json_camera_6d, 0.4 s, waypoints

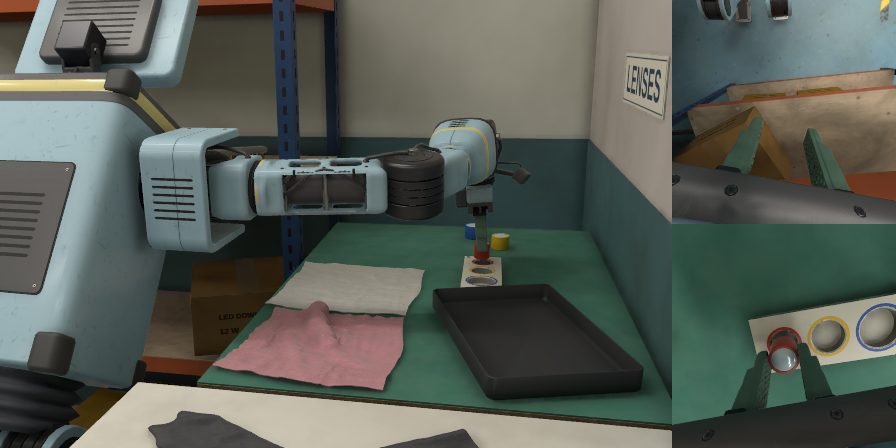R 289 37 1387, 10 97 23, -16 24 -96, 29. L -486 -56 1522, 2 97 24, -85 -11 51, 45. Base. Camera 1245, -2 -97 -25
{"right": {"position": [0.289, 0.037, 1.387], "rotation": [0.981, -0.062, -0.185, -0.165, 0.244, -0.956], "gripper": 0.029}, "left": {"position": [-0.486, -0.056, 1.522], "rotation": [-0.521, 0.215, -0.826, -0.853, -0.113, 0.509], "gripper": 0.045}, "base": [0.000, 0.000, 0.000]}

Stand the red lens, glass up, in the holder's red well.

{"right": {"position": [0.290, 0.040, 1.388], "rotation": [0.981, -0.062, -0.186, -0.166, 0.245, -0.955], "gripper": 0.019}, "left": {"position": [-0.486, -0.056, 1.522], "rotation": [-0.521, 0.215, -0.826, -0.853, -0.113, 0.509], "gripper": 0.045}, "base": [0.000, 0.000, 0.000]}
